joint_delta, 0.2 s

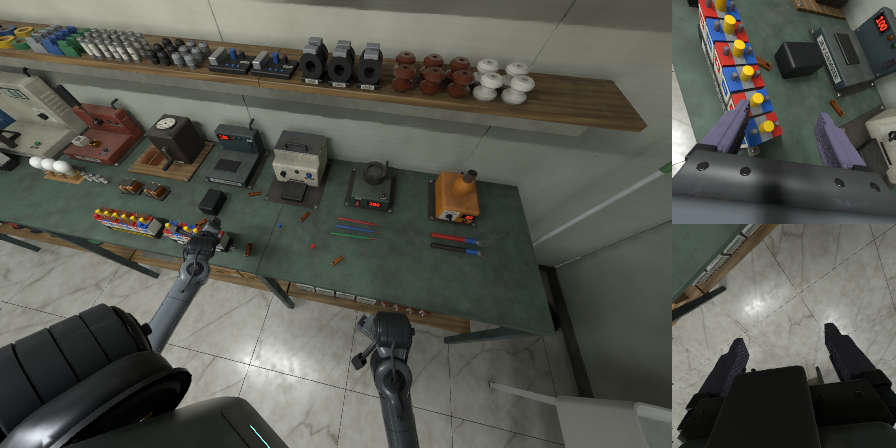R joints 0 6 -44 114 13 -111 32, 320 -24 1067, 0 0 -100, 0 -100 0, 94. L joints -32 14 33 105 16 -46 -116, 253 684 1040, 31 72 -62, 93 -9 35, 78. Torso joints 676. Base. Camera 213 41 1793, 40 31 -86, 60 -80 0

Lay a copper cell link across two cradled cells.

R499500501500500501499500 L606469529503483293532500 B500500500
